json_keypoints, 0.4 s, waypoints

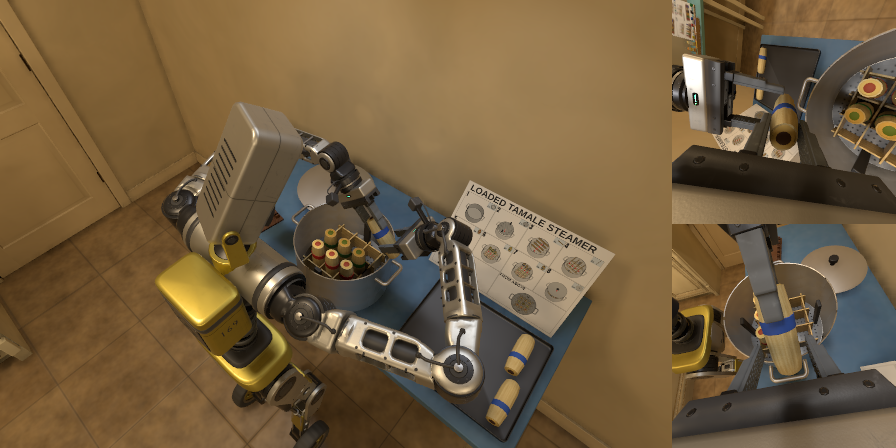R 367 -201 293, 0 70 -71, 100 0 0, 58. L 366 -150 318, 0 -70 -71, 0 71 -70, 36. Base. Camera -181 -513 1109, 47 43 -77, 66 -75 -2
{"right": {"points": [366.9, -285.8, 378.4, 327.8, -201.5, 293.1, 405.5, -201.2, 293.2]}, "left": {"points": [365.4, -65.5, 403.0, 365.9, -129.9, 297.9, 366.1, -169.7, 337.2]}, "base": [0.0, 0.0, 0.000]}

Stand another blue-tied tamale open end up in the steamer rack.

{"right": {"points": [380.9, -358.9, 374.6, 345.0, -276.3, 286.3, 421.9, -285.8, 280.3]}, "left": {"points": [370.2, -50.2, 405.2, 367.0, -108.4, 297.1, 375.5, -147.6, 330.6]}}
